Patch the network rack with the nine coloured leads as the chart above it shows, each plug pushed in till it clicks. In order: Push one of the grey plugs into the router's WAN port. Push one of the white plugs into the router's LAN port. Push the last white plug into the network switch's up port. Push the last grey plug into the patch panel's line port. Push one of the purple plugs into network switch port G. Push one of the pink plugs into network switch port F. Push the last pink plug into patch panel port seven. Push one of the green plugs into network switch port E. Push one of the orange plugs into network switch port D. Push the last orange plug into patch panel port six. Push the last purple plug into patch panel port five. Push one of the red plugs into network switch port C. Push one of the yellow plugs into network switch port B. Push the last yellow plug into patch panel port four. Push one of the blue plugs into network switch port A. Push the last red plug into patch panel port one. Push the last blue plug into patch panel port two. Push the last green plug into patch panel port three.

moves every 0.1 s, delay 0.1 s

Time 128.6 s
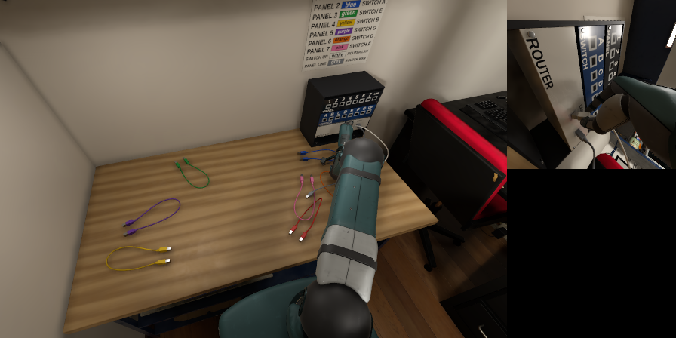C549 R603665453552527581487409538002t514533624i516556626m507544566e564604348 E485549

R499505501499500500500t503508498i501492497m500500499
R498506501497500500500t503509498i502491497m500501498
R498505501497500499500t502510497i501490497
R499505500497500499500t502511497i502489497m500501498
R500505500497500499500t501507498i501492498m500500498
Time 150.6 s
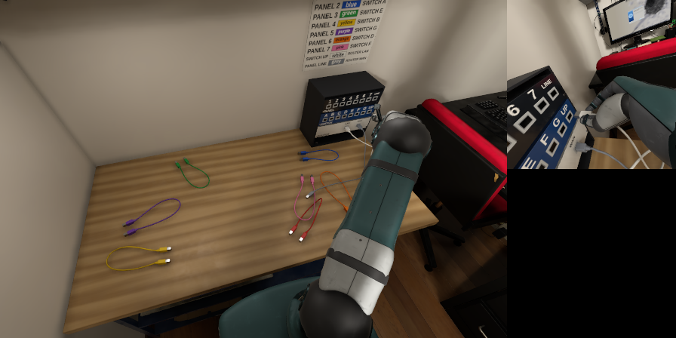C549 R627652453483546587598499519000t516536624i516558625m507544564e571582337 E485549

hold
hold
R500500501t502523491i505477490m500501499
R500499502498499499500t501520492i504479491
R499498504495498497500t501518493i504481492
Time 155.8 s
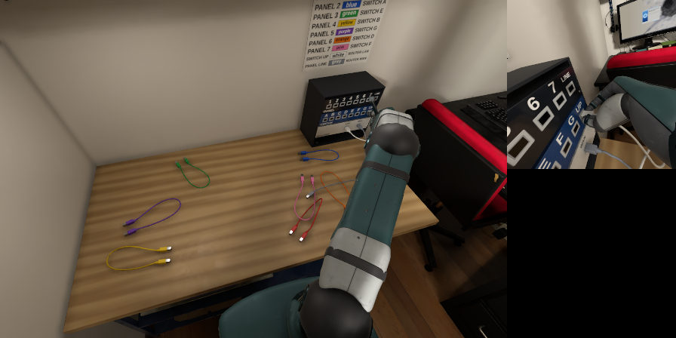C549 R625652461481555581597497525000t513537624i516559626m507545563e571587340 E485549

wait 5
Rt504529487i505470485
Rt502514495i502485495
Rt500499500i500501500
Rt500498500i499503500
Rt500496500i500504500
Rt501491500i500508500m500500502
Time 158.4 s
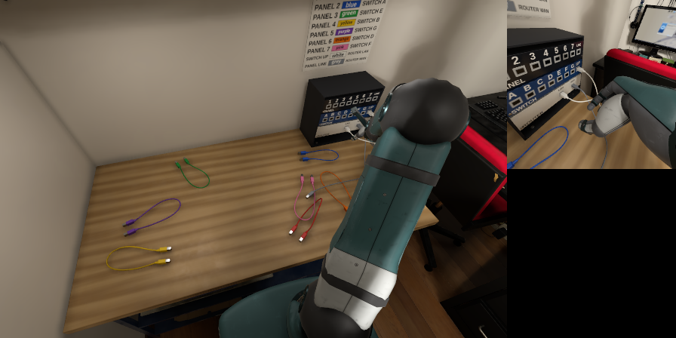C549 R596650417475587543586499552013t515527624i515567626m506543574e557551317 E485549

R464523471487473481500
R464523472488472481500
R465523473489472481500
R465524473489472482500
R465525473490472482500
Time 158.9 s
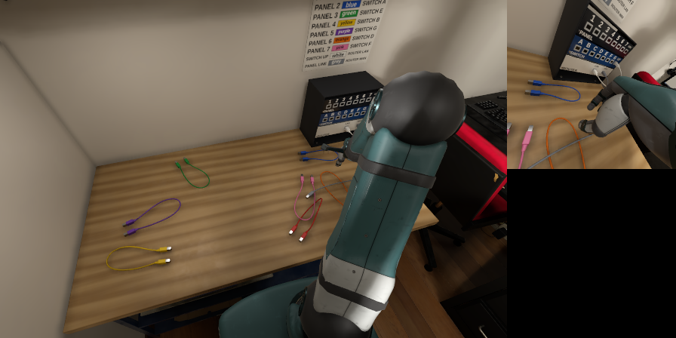C549 R578663400496599514546489588013t515527624i515567626m506543574e551547313 E485549

R466526472491472482500
R468526474492473483500
R471525477493476485500
R477521481494480488500
R482515486496485492500
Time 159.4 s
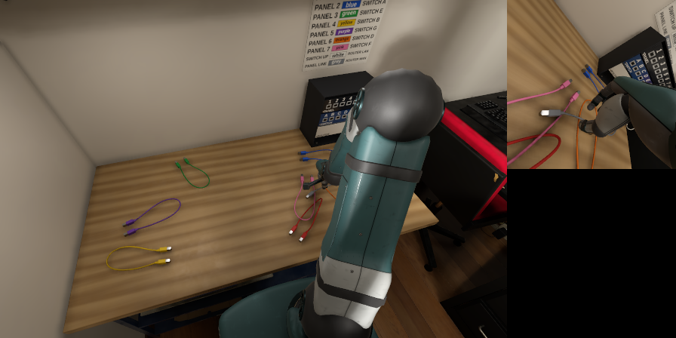C549 R563677385524597505495496600013t515527624i515567626m506543574e546547315 E485549

R489509492498492496500
R496504497499497499500
hold
R499499501
R499499501500500500500t500501500i500497499
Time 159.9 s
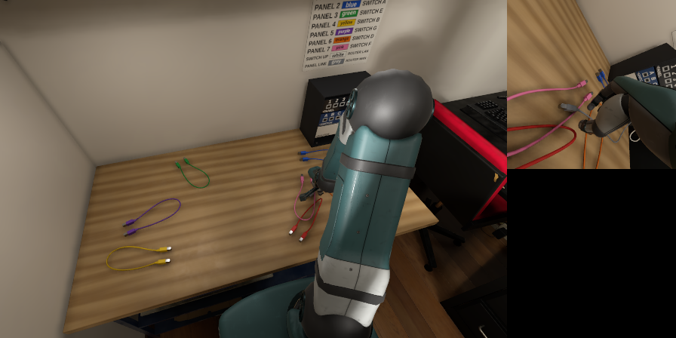C549 R559680382530595505484500599013t515527624i515567626m506543574e544548317 E485549

R497501499501497497500t501503500i501495499
R494502498502492494500t500500501i500498500
R491503497504487490500t501505499i501495499m500500499
R488505496506484487500t500501500i499500500m499500500
R486506495506482485500
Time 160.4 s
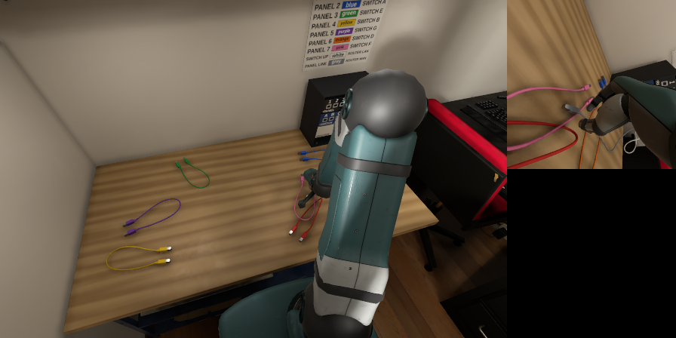C549 R557681382539591514470498595008t515530624i516562625m506543574e543548318 E485549

R486507494506482484500i499502501
R488510495506485486500
R491513497505488489500
R494513499503493493500m501500500
R497511500502497497500
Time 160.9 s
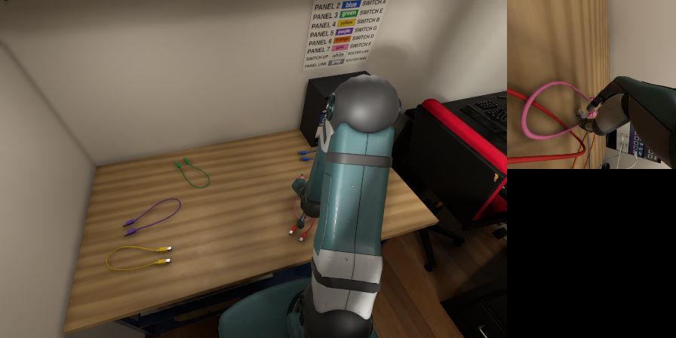C549 R551685380553577536445500583009t515529624i515564626m506543574e540554326 E485549

R500507501501499499500
R503502502
R504500504500501500500
R505500505500501500500
R505500504500501500500
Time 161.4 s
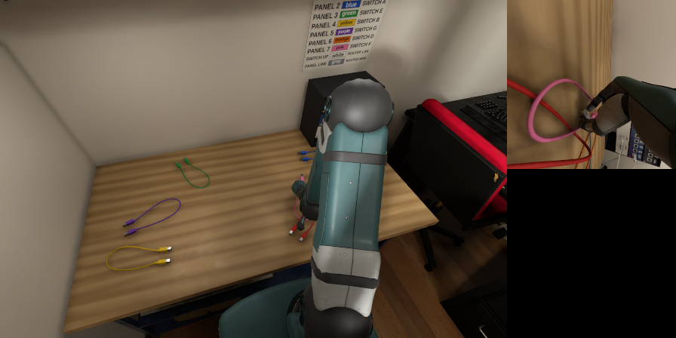C549 R552688382555575537444500583009t515529624i515564626m507543574e541558330 E485549

R505500504500501500500
hold
hold
hold
hold
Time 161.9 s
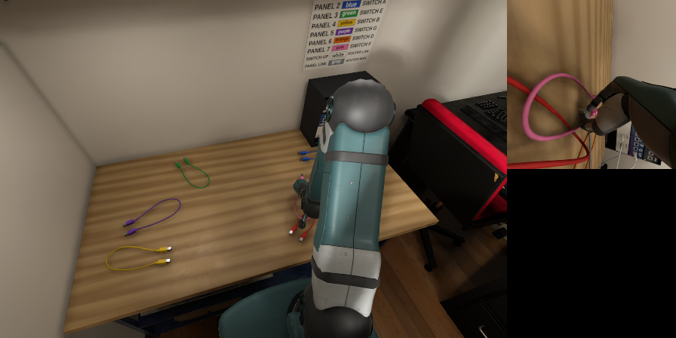C549 R554688383555575536445500583009t515529624i515564626m507543574e542558330 E485549

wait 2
R499499500
hold
R500500500
hold
Rt500502500i501496500
R501500499t500505500i501494500
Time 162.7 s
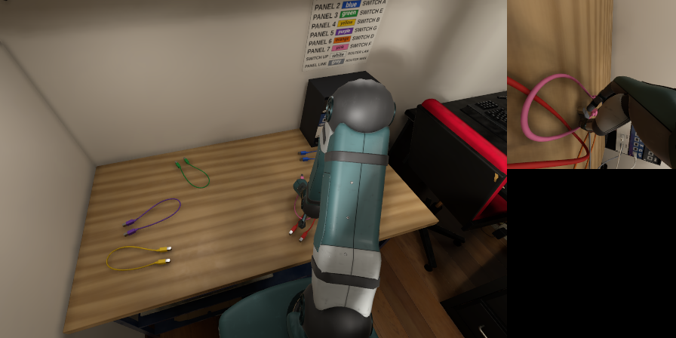C549 R554688383555575536445500583009t515529624i515564626m507543574e542558330 E485549

R501501498i501494500
R501501498t500504500i501494500
R501501499t500504500i501494500
Rt500503499i500495498
Rt500506499i500493498m500500497
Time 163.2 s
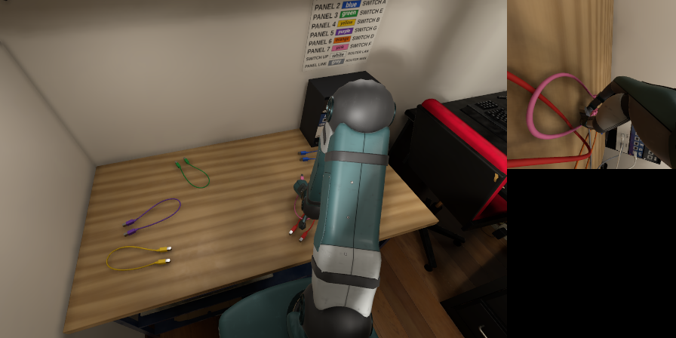C549 R554688382555575536445500584002t515534625i516558627m507543574e542558330 E485549

Ri501493498
Rm500500497
R501499501498503504500m500500497
R502499504495507508500
R502499506493511513500
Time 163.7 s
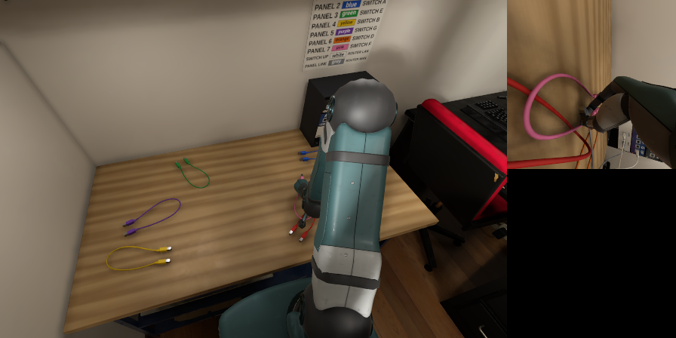C549 R554688382553578533448500585001t515534625i516557626m507544570e542558329 E485549

R502499507492515516500
R503499506493518518500
R503500505494519518500
R503500505495520517500
R503501504496520517500
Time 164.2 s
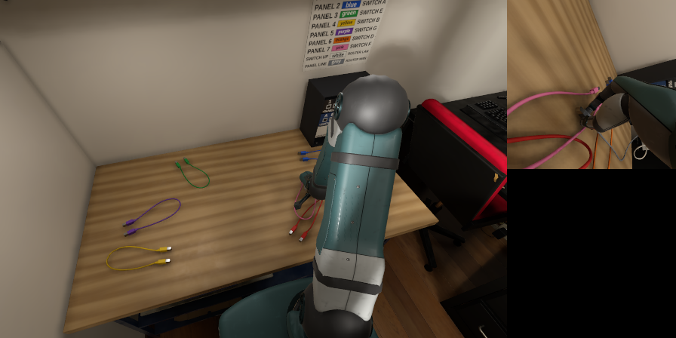C549 R555688385532594509477499597001t514533625i516556626m507544569e543554325 E485549

R504501504498521516500
R504501503500521516500
R504501502501522515500
R504502501502522515500
R503502501504522515500
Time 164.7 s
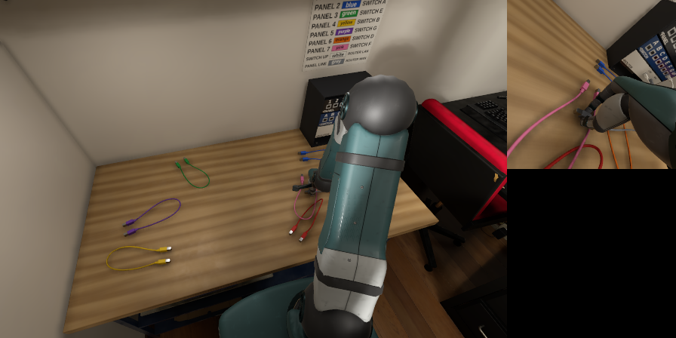C549 R556688386503600500518500598001t514533625i516556626m507544569e545554324 E485549

R503502501505521514500t503507498m500500499
R503502500506521514500
R503502499508521514500
R503502499509521514500
R502503499511520514500
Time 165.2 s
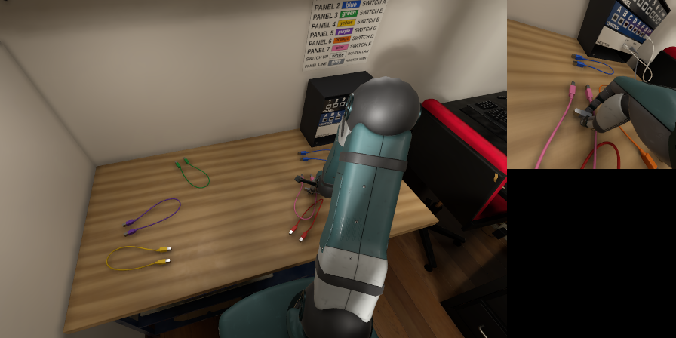C549 R556688387478596515555500583001t514534625i516556626m507544568e547555325 E485549

R502503498513519514500
R502504498514518514500
R502504498516517513500
R501505498518515513500
R501505498519513512500
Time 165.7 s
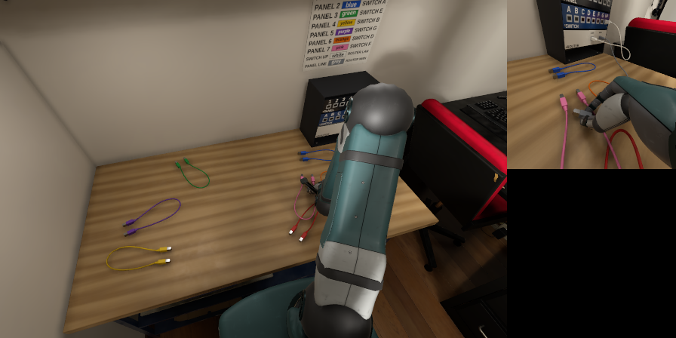C549 R556688387465580548581500559001t515534625i516557626m507544568e550560330 E485549

R501505499519511511500
R501504499517509509500
R500503499514506507500
R500502499509503504500
hold
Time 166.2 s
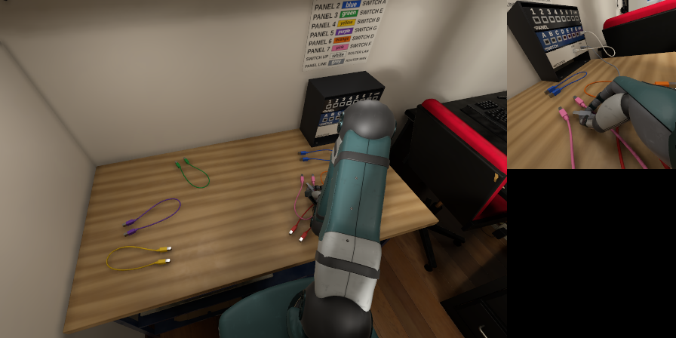C549 R556689388463555574589500545001t516534625i516557626m507544568e553573340 E485549

hold
hold
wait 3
Rt500508498i501491497
R501498500t500512497i502487496m500500499
R503488501503500497500t500515495i502484494m500500497
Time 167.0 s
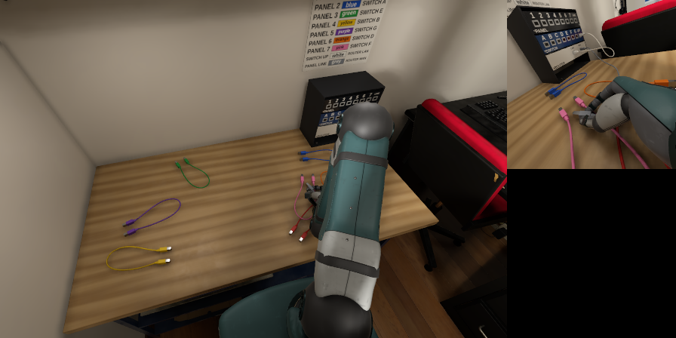C549 R557689388463554576589499545001t516534625i516557626m507544568e553575341 E485549

R506474503505499492500
R510459506507498487500m500500497
R515448510510498483500t502515495i503485494m500501498
R521447513511499479500
R527450517512501478500
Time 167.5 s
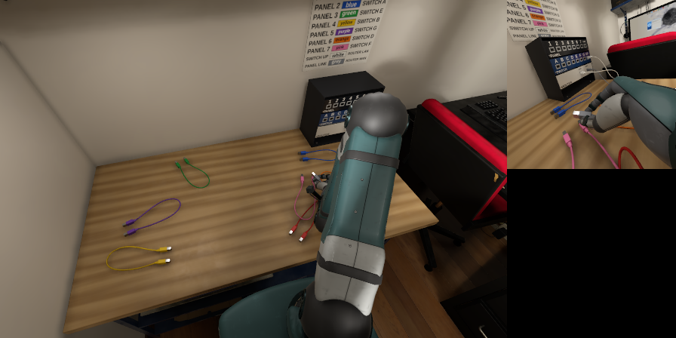C549 R561672390471552580586478546001t515534625i516556626m507544565e553565333 E485549

R533455520512503477500m500501499
R537461523511504476500
R541467525510506476500
R544472526510507476500
R547476527509508476500
